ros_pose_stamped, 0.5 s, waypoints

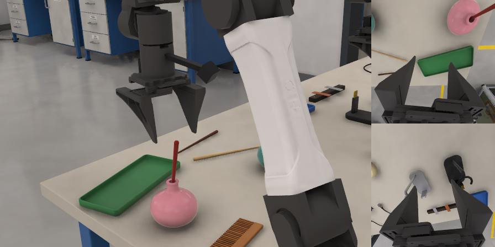R 398 -295 916, -4 -2 -100, -2 100 -2, 75. L 397 296 909, -3 1 -100, 0 100 1, 73. Camera -254 651 1206, 81 -47 -36, -52 -85 -5
right_pose: {position: {x: 0.3979, y: -0.2954, z: 0.9158}, orientation: {x: 0.010, y: -1.000, z: 0.012, w: 0.020}}
right_gripper: {position: 0.0750}
left_pose: {position: {x: 0.3969, y: 0.2955, z: 0.9093}, orientation: {x: -0.002, y: -1.000, z: -0.006, w: 0.013}}
left_gripper: {position: 0.0731}

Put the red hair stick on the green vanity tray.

left_pose: {position: {x: 0.3818, y: 0.2976, z: 0.9033}, orientation: {x: -0.089, y: -0.993, z: -0.068, w: 0.038}}
left_gripper: {position: 0.0299}
